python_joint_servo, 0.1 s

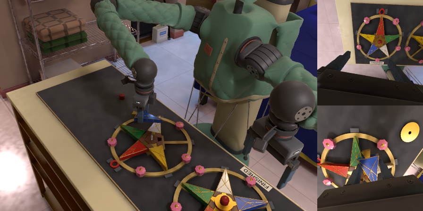R joints 105 10 -97 100 -76 83 -44, 646 202 88, 0 -1 -100, -73 -68 0, 47. L joints 151 86 -123 101 -81 116 -164, 566 699 277, 0 0 -100, 0 -100 0, 110. Torso joints 468. Camera 1062 968 842, -42 -66 -63, -87 49 6
right.servo_j([1.837, 0.171, -1.696, 1.754, -1.334, 1.449, -0.764])
right.gripper.move(0.047)
left.servo_j([2.635, 1.506, -2.149, 1.768, -1.414, 2.030, -2.864])
left.gripper.move(0.110)
torso.move(0.468)

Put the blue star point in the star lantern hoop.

right.servo_j([1.833, 0.084, -1.679, 1.718, -1.337, 1.446, -0.867])
right.gripper.move(0.041)
left.servo_j([2.636, 1.506, -2.148, 1.769, -1.414, 2.030, -2.863])
